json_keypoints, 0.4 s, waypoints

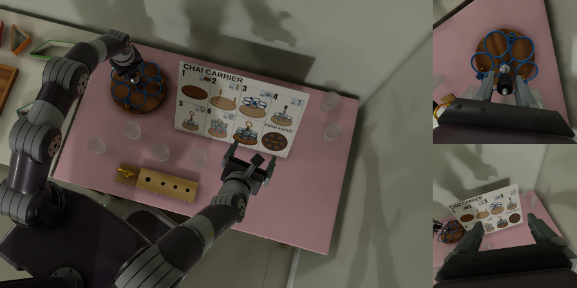R 485 -200 427, 75 14 -64, 18 -98 0, 94. L 550 319 143, 0 0 -100, 95 -30 0, 44. Base. Camera 229 -270 1510, 20 15 -97, 58 -82 0
{"right": {"points": [395.3, -217.1, 504.3, 474.9, -144.1, 427.0, 496.0, -256.1, 426.8]}, "left": {"points": [549.7, 319.4, 262.8, 580.0, 310.0, 142.7, 519.3, 328.9, 142.8]}, "base": [0.0, 0.0, 0.000]}

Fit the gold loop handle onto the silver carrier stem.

{"right": {"points": [395.4, -217.0, 504.2, 475.0, -144.0, 426.8, 496.1, -256.0, 426.7]}, "left": {"points": [544.9, 316.8, 310.6, 574.9, 307.5, 190.5, 514.0, 325.7, 190.7]}}
